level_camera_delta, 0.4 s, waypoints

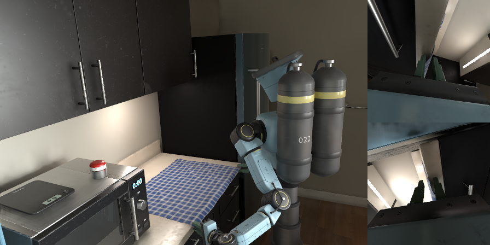R 300 765 1673, -87 14 48, 12 99 -7, 24. L 3 768 1104, -56 12 82, -9 -99 9, 17. Camera 1678, -2 26 97, 100 7 0

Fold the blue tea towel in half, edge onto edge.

R500500500500500500476 L500500500500500500483
